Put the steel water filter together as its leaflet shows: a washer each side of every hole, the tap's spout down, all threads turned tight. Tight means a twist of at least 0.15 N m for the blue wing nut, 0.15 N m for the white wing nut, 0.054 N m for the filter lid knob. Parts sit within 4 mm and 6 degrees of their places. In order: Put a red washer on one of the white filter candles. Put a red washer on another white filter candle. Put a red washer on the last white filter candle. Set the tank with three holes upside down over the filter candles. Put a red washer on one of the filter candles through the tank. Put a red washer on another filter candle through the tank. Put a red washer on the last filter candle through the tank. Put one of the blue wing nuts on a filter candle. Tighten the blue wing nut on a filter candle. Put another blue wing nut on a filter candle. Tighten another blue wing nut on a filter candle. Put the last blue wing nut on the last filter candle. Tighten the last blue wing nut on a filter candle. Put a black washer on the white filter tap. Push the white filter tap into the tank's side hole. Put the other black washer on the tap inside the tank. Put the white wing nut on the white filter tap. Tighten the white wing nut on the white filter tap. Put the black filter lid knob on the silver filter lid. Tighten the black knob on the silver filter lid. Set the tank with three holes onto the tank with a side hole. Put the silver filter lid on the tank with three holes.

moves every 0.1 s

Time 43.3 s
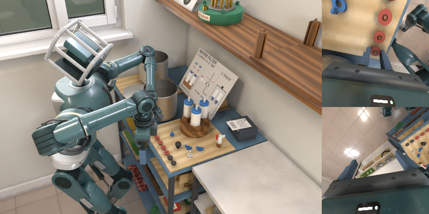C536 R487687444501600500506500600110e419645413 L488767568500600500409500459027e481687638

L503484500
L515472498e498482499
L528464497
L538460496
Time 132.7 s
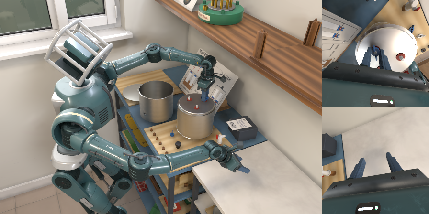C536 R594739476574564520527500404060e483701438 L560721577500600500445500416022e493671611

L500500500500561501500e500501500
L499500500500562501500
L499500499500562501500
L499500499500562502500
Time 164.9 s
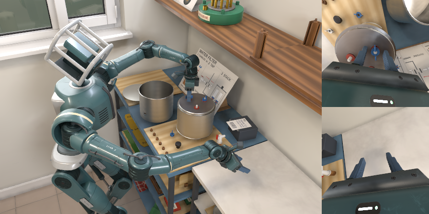C536 R594739476574564520527500404060e483701438 L539721579500600500504500600046e484675631

L500500500500440500500
L500501500500439500500
L500500500500439499500e498494500
L500500500500439499500
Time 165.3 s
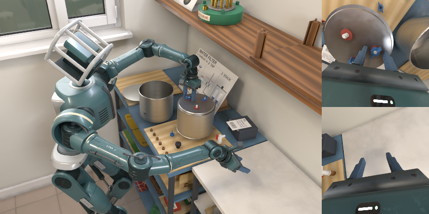C536 R594739476574564520527500404060e483701438 L539722579501600500426500567046e484673631

L499500500500439500500
L500500500500439500500e498493499
L500500500500439500500
L500499500500440499500
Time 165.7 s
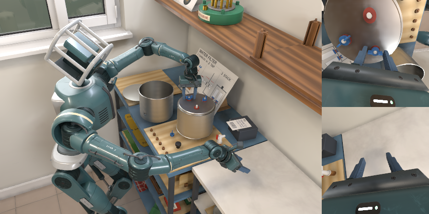C536 R594739476574564520527500404060e483701438 L539722579500600500401500485046e483670630

L500500500500440499500
L500500500500439499500e498492498
L500500500500439500500
L500500500500439500500
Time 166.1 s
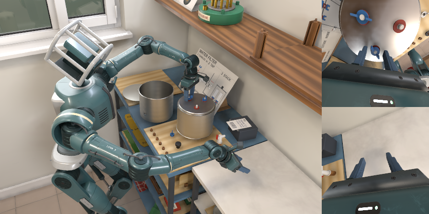C536 R594739476574564520527500404060e483701438 L539721579500600500448500414046e483668630

L500500500500440499500
L500500500500440499500e498491498
L500500500500440500500
L500499500500439500500
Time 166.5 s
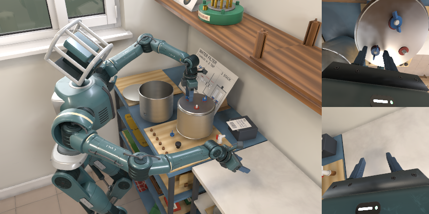C536 R594739476574564520527500404060e483701438 L539722579500600500532500405046e482665629

L500500500500443500467
L500500500500463499500
hold
L500500500500498500500
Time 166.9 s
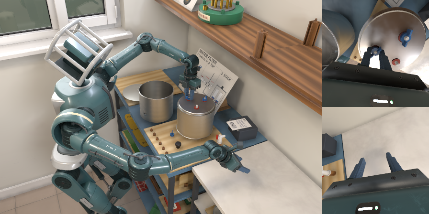C536 R594739476574564520527500404060e482701438 L539721579501600500569499428023e482663628

hold
hold
L500500500500504500500
L500500500500524500500e500500500
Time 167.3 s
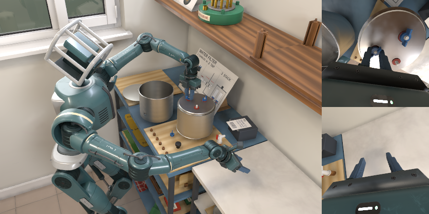C536 R594739476574564520527500404060e482701438 L539721579500600500565500424023e482663628

L500500500500547500500
L500500500500558501500
L500500500500560501500
L500500500500561500500
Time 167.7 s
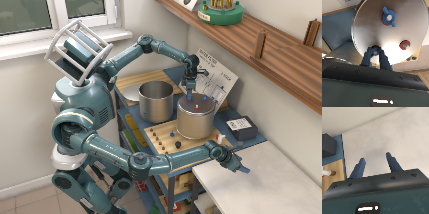C536 R594739476574564520527500404060e483701438 L539722579500600500489500401023e482666629

L500500500500561500500e501505502
L500500500500561500500
L500500500500560500500
L500500500500561501500
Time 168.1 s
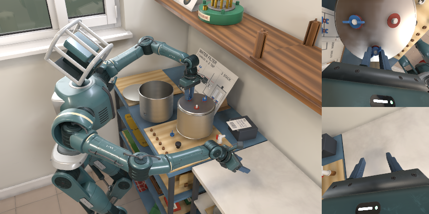C536 R594739476574564520527500404060e483701438 L539722579500600500416500445023e483669630

L500500500500561501500
L500500499500561500500e501504500
L500500499500561500500
L500500499500561501500
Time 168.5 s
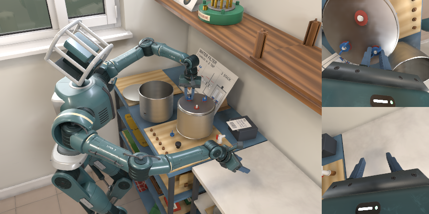C536 R594739476574564520527500404060e483701438 L539722579500600500405500530023e483671630

L500500500500561501500
L499500500500560500500
L499500500500561500500e501503501
L499500500500561501500
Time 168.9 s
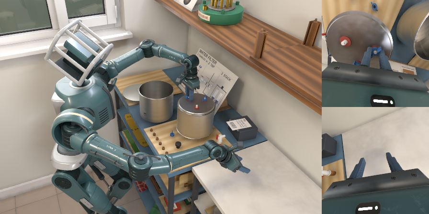C536 R594739476574564520527500404060e482701438 L539722579501600500462501593023e484674631

L499500500500561501500
L499500500500561501500
L499500500501557501500e501502499
L499500500501536500500
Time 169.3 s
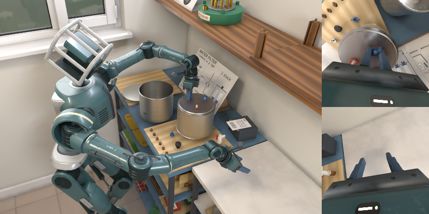C536 R594739476574564520527500404060e483701438 L539722579500600500542500591023e485676631

L499500500500514500500
hold
hold
L500500500500499501524
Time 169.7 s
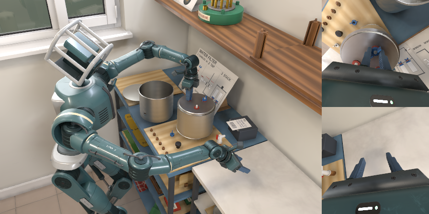C536 R594739476574564520527500404060e483701438 L539722579501600500547500588023e484675631

hold
L500500500500500500500
hold
hold
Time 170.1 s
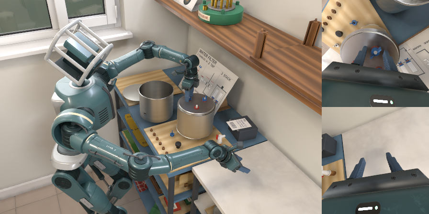C536 R594739476574564520527500404060e482701438 L539722579500600500547500588047e484676631

hold
L500500500500496500500
L500500500500475500500
L500500500500453500500
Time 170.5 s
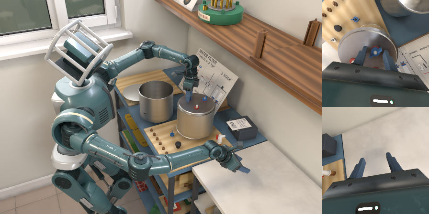C536 R594739476574564520527500404060e483701438 L539722579500600500525500597047e484675631

L500500500500441500500e499494499
L500500500500438500500
L500499500500438499500
L500500500500439499500
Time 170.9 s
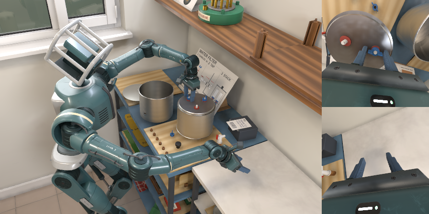C536 R594739476574564520527500404060e483701438 L539722579501600500441500580047e484673631

L500500500500439500500e498493499
L500500500500438500500
L500499500500438499500
L500500500500438499500
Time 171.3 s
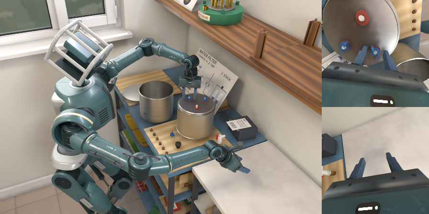C536 R594739476574564520527500404060e483701438 L539722579500600500401500516047e484671630

L500500500500438500500e498493499
L500500500500439500500
L500500500500439499500
L500500500500438499500
